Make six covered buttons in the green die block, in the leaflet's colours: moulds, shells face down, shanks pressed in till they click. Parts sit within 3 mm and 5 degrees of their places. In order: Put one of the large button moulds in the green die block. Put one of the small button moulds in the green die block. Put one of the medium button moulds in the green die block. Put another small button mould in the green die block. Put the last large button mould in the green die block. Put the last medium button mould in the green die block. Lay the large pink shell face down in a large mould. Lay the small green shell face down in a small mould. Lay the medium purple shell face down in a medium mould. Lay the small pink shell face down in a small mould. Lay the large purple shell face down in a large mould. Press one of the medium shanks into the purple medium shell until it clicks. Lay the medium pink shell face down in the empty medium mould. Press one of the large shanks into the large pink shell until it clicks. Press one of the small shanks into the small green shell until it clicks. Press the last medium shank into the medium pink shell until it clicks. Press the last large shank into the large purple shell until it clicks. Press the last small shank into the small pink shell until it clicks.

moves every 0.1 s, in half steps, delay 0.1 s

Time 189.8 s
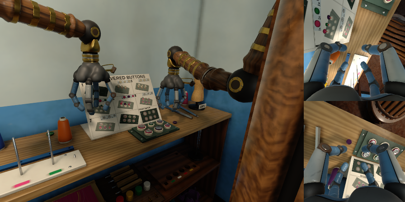C516 R529565466499600499403499476070t500456679i544500679m500545679r455500679e576516372 L444551404500600500599500516070t500545679i545500679m500455679r455500679e392458316

R520460580502500498500
R518460580
R518460580
R518462576
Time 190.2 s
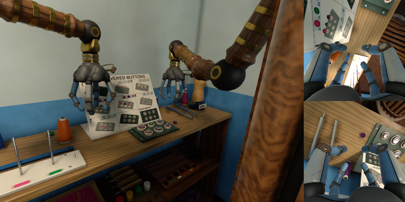C516 R534557484500600499403499476070t500456679i544500679m500545679r455500679e566510386 L444551404500600500599500516070t500545679i545500679m500455679r455500679e392458316

R516466566
R512478537
R505492509
hold
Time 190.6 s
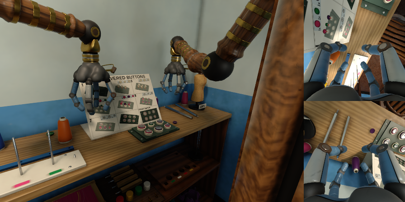C516 R536551496500600499403500476070t500456679i544500679m500545679r455500679e561504397 L444551404500600500599500516070t500545679i545500679m500455679r455500679e392458316

hold
hold
hold
hold
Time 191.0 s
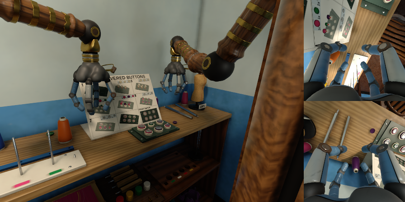C516 R536551496500600500403500476070t500456679i544500679m500545679r455500679e561504397 L444551404500600500599500516070t500545679i545500679m500455679r455500679e392458316

R502500498
R502500498
hold
hold
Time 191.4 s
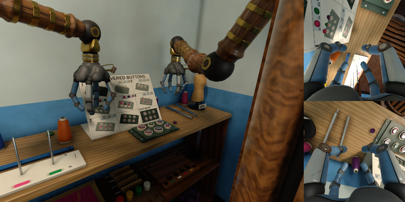C516 R536551496500600500403500476070t500456679i544500679m500545679r455500679e561504397 L444551404500600500599500516070t500545679i545500679m500455679r455500679e392458316

hold
hold
hold
hold
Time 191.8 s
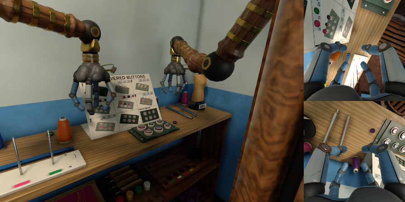C516 R536551496500600500403500476070t500456679i544500679m500545679r455500679e561504397 L444551404500600500599500516070t500545679i545500679m500455679r455500679e392458316

done
